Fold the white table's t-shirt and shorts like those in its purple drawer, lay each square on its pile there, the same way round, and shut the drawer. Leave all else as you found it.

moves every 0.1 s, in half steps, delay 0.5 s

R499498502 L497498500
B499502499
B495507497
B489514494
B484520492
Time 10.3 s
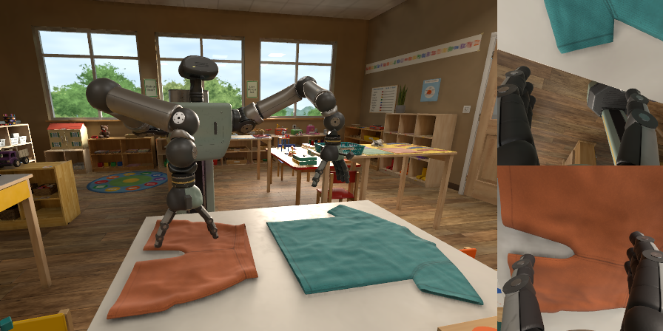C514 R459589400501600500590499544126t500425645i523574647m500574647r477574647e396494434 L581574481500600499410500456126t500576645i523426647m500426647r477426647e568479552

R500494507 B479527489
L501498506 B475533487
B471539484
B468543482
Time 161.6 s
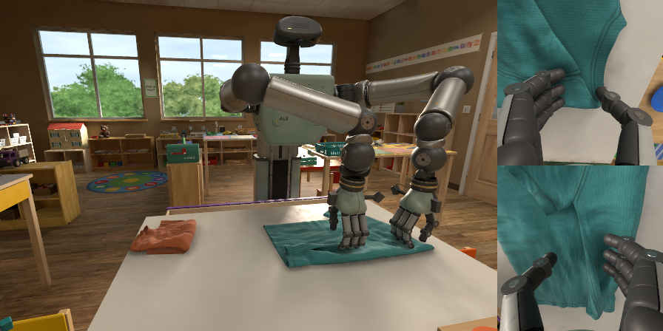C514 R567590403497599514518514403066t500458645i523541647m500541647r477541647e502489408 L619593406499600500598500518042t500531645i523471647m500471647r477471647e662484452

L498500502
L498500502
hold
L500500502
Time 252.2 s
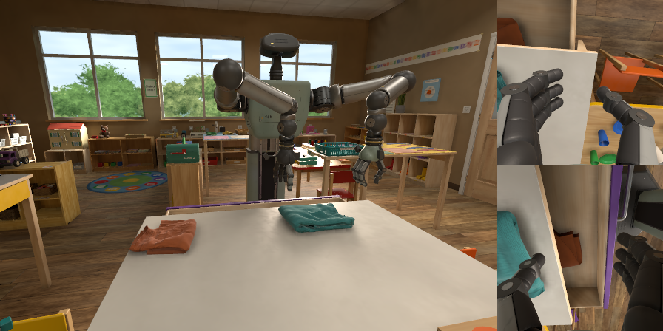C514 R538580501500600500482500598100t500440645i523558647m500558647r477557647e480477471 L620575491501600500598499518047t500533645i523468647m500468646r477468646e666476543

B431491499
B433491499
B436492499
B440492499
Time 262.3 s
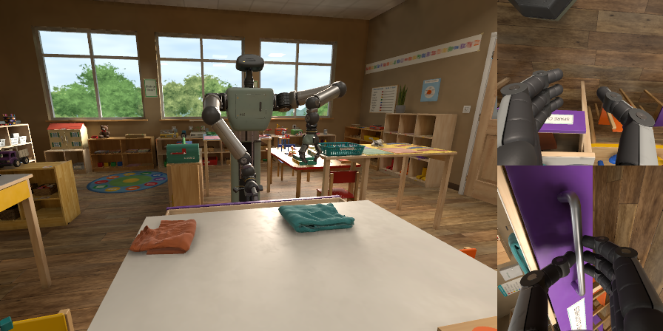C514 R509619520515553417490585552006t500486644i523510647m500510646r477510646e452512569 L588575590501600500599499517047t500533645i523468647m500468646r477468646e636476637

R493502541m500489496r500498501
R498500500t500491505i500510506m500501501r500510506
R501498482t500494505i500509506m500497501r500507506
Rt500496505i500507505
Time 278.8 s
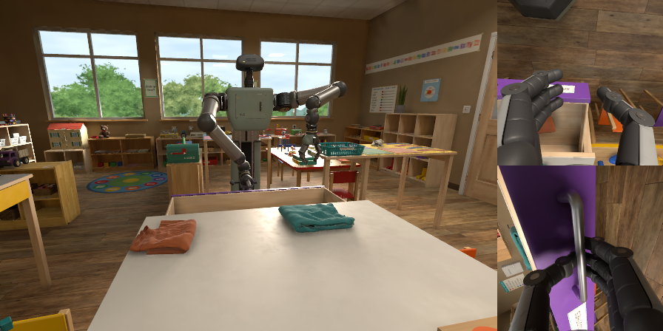C514 R502620556516552416490585552000t500492643i523505646m500504646r477504645e444522571 L588575590501600500599499517047t500533645i523468647m500468646r477468646e636476637

R495496530
R495496530
R495494530
R495494530
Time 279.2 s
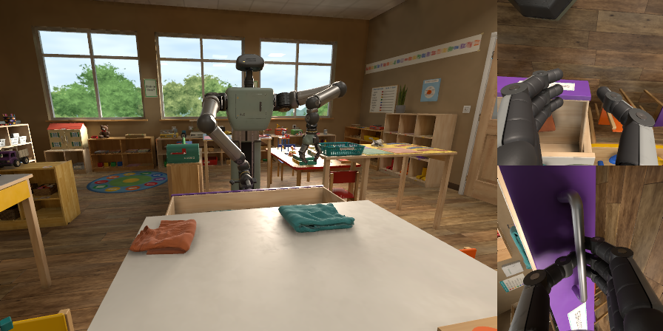C514 R501620559516553416490585552000t500492643i523505646m500504646r477504645e444523571 L588575590501600500599499517047t500533645i523468647m500468646r477468646e636476637

R495496530
R495496530
R495494530
R495494528
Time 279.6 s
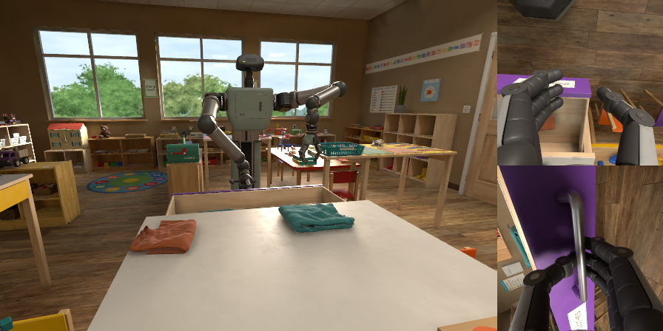C514 R501620561515552416490585552000t500492643i523505646m500504646r477504645e444524572 L588575590501600500599499517047t500533645i523468647m500468646r477468646e636476637

R495496528
R495496530
R495494532
R495494530
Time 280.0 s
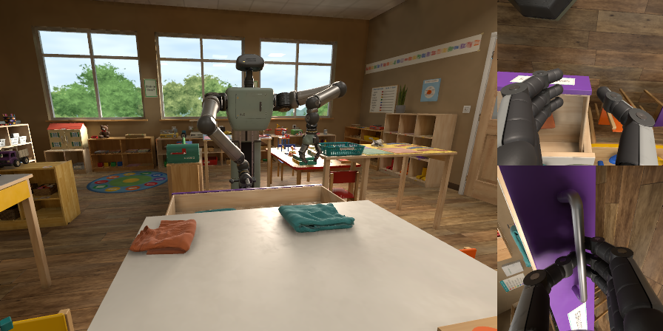C514 R500620564515553416490585552000t500492643i523505646m500504646r477504645e444525572 L588575590501600500599499517047t500533645i523468647m500468646r477468646e636476637

R495496530
R495496530
R495494530
R495494530
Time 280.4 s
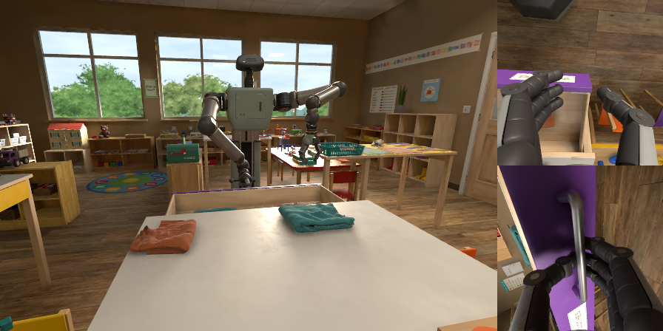C514 R500620566515552416491585552000t500492643i523505646m500504646r477504645e444526572 L588575590501600500599499517047t500533645i523468647m500468646r477468646e636476637

R495496530
R495496530
R495494530
R496494534e493512505
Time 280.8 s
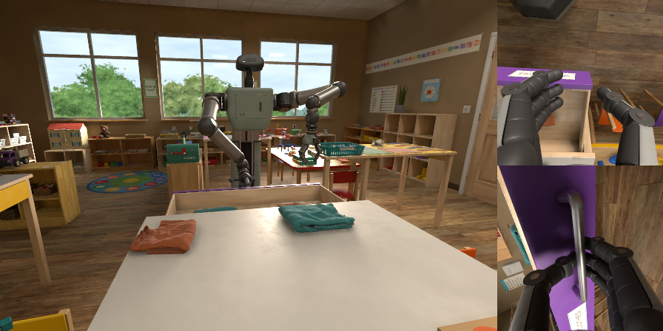C514 R500620568515552416491585552000t500492643i523505646m500504646r477504645e445527573 L588575590501600500599499517047t500533645i523468647m500468646r477468646e636476637

R500498502500500500500e498498500
R500496502
hold
Rt500518489i500490495m500485493r500490496
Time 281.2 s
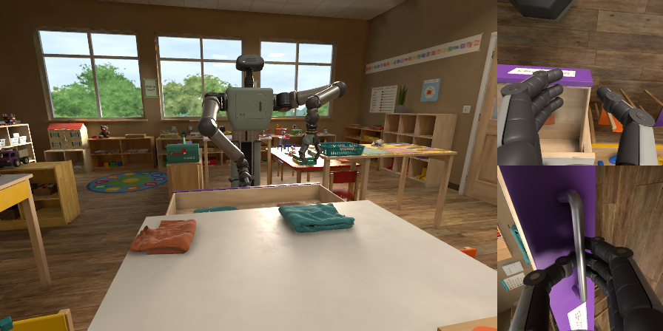C514 R499620570515552416491585551000t500491643i523505646m500504646r477504645e445528573 L588575590501600500599499517047t500533645i523468647m500468646r477468646e636476637

hold
hold
R498498502500500500500i500490495
hold
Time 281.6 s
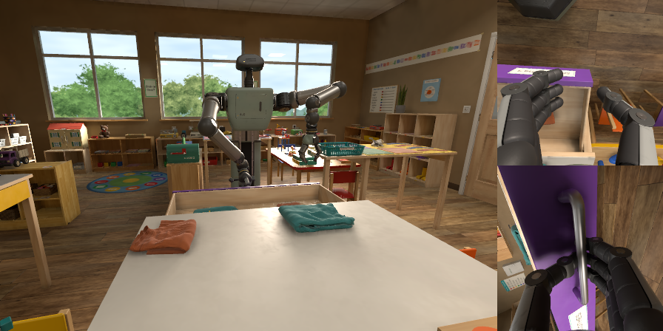C514 R500621569515552416491586551000t500495642i523502645m500505646r477502644e445527573 L588575590501600500599499517047t500533645i523468647m500468646r477468646e636476637

Rm500483492
Rt500517490
R498498502
hold
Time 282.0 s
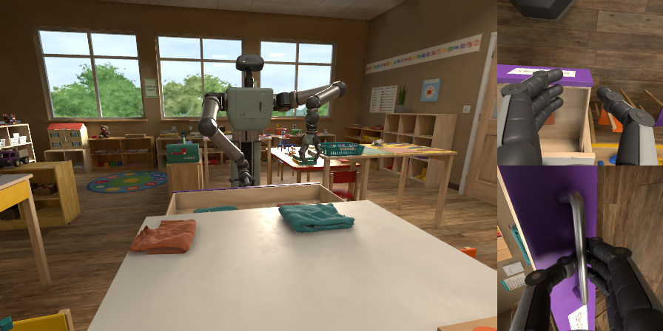C514 R500621569515552416491585551000t500495642i523502645m500506647r477501645e445527573 L588575590501600500599499517047t500533645i523468647m500468646r477468646e636476637

Ri500493497
Rt500515490
R498498502m500483492
hold
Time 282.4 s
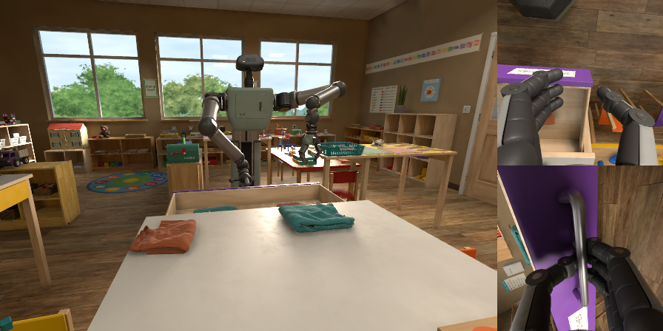C514 R500621568515552416491586551000t500497641i523499643m500507648r477498644e445527573 L588575590501600500599499517047t500533645i523468647m500468646r477468646e636476637

Rt500514490
Rt500513490m500484492
hold
Rt500505495i500498499m500494497r500498499
Rt500496499i500501500m500504501r500501500
Rt500495499m500505501
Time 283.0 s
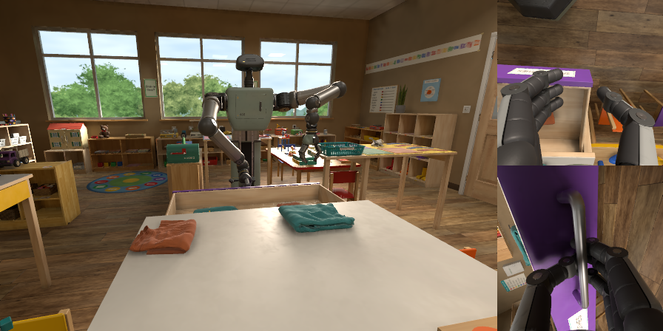C514 R500621567515552416491585551000t500497640i523497643m500507647r477496642e445527573 L588575590501600500599499517047t500533645i523468647m500468646r477468646e636476637

Ri500501500m500504502r500501500
Rt500497501i500501500m500503501r500501500
Rr500501500
Rt500496502i500505500m500504499r500505500
Rt500489503i500516501m500507498r500513501
Rt500485504i500519501m500509498r500523502
Rt500482504i500521502m500510499r500520503
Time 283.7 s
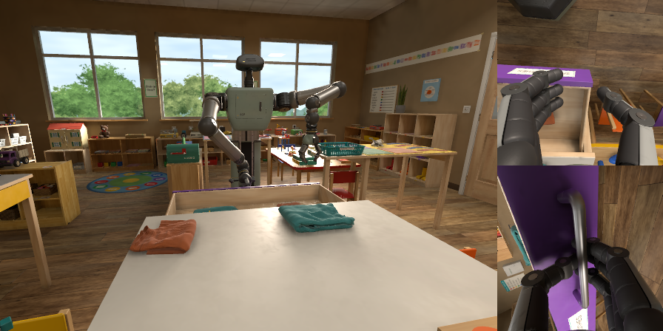C514 R500621568515552416491585551002t500493639i523499644m500512649r477498643e445527573 L588575590501600500599499517047t500533645i523468647m500468646r477468646e636476637

Rt500483503i500517502m500511500r500518502
Rt500485502m500508500r500511501
Rt500484502
Rt500484502
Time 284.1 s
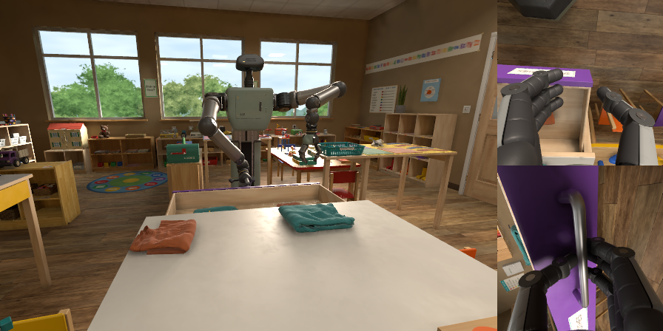C514 R500621568515552416491585551019t500483642i523514644m500519647r477513645e445527573 L588575590501600500599499517047t500533645i523468647m500468646r477468646e636476637

Rt500484502m500500499
Rt500483503
Rt500482503
Rt500482503
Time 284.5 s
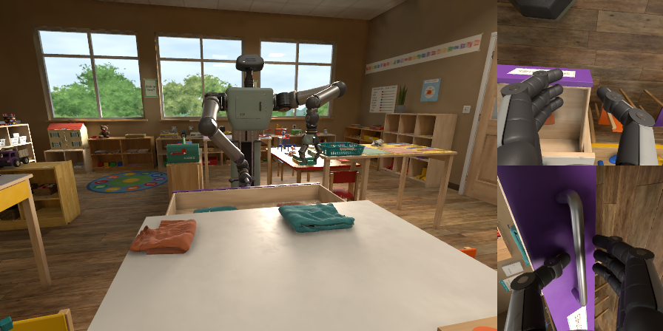C514 R499621569515552416491585552035t500475643i523527646m500528647r477527646e445527573 L588575590501600500599499517047t500533645i523468647m500468646r477468646e636476637

Rt500481503
Rt500480503
Rt500479503
Rt500479502
Rt500478502
R500490498t500475501i500503500m500502500r500502500 Lt500499500i500501500
